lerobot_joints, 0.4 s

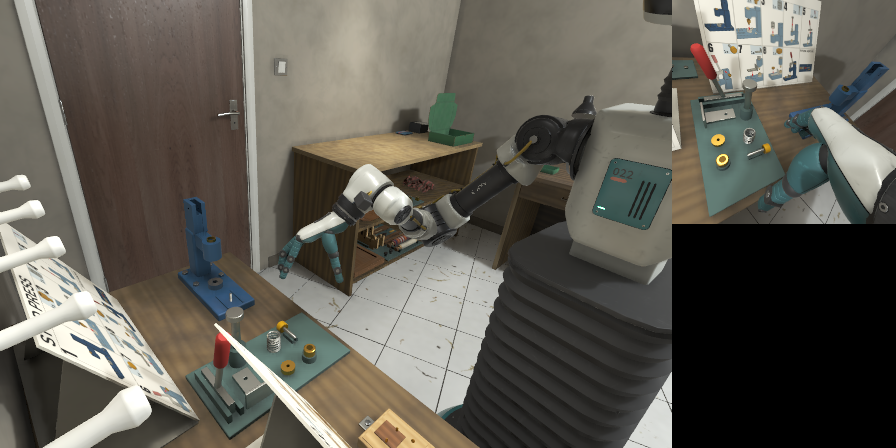R joints 11 36 121 19 -86 58, 493 -368 145, 20 23 -95, 79 -62 2, 96, tips 15 -12 123, 21 106 124, 4 106 125, -13 107 122, -28 104 102. Torso joints 292. Base. Camera 845 147 559, -56 -71 -42, -80 60 7
{"j1.pos": 11.5, "j2.pos": 35.5, "j3.pos": 120.7, "j4.pos": 18.8, "j5.pos": -86.3, "j6.pos": 58.3, "grip.pos": 100, "thumb_x.pos": 15.0, "thumb_y.pos": -12.1, "thumb_z.pos": 123.1, "index_x.pos": 21.1, "index_y.pos": 105.7, "index_z.pos": 124.2, "middle_x.pos": 4.0, "middle_y.pos": 106.3, "middle_z.pos": 125.3, "ring_x.pos": -12.5, "ring_y.pos": 106.7, "ring_z.pos": 121.6, "little_x.pos": -28.2, "little_y.pos": 104.4, "little_z.pos": 102.2, "t1.pos": 292.2, "forward.pos": 0.0, "left.pos": 0.0, "turn_left.pos": 0.0}

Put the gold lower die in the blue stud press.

{"j1.pos": 9.2, "j2.pos": 30.5, "j3.pos": 120.6, "j4.pos": 12.6, "j5.pos": -86.5, "j6.pos": 59.6, "grip.pos": 100, "thumb_x.pos": 14.9, "thumb_y.pos": -12.0, "thumb_z.pos": 123.1, "index_x.pos": 21.1, "index_y.pos": 105.6, "index_z.pos": 124.3, "middle_x.pos": 3.9, "middle_y.pos": 106.3, "middle_z.pos": 125.3, "ring_x.pos": -12.6, "ring_y.pos": 106.7, "ring_z.pos": 121.6, "little_x.pos": -28.2, "little_y.pos": 104.3, "little_z.pos": 102.2, "t1.pos": 292.2, "forward.pos": 0.0, "left.pos": 0.1, "turn_left.pos": 0.0}
